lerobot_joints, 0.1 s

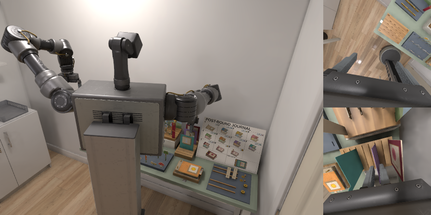R joints 82 31 -113 62 -62 6 -127, 602 -359 952, 0 0 -100, 94 -33 0, 15. L joints -24 133 24 117 -65 31 142, 425 436 1292, 0 0 -100, 0 -100 0, 110. Torso joints 918. Base. Camera -719 -216 1797, 89 6 -45, 8 -100 3
{"right_j1.pos": 81.7, "right_j2.pos": 31.2, "right_j3.pos": -113.2, "right_j4.pos": 62.2, "right_j5.pos": -62.1, "right_j6.pos": 6.0, "right_j7.pos": -126.7, "right_grip.pos": 14, "left_j1.pos": -23.8, "left_j2.pos": 132.8, "left_j3.pos": 24.0, "left_j4.pos": 116.9, "left_j5.pos": -64.8, "left_j6.pos": 30.7, "left_j7.pos": 141.9, "left_grip.pos": 100, "t1.pos": 918.3, "forward.pos": 0.0, "left.pos": 0.0, "turn_left.pos": 0.0}

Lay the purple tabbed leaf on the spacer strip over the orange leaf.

{"right_j1.pos": 80.8, "right_j2.pos": 30.9, "right_j3.pos": -113.4, "right_j4.pos": 61.3, "right_j5.pos": -61.2, "right_j6.pos": 5.9, "right_j7.pos": -126.9, "right_grip.pos": 14, "left_j1.pos": -23.7, "left_j2.pos": 132.7, "left_j3.pos": 24.0, "left_j4.pos": 117.0, "left_j5.pos": -64.9, "left_j6.pos": 30.7, "left_j7.pos": 142.0, "left_grip.pos": 100, "t1.pos": 918.4, "forward.pos": -0.1, "left.pos": 0.0, "turn_left.pos": 0.0}
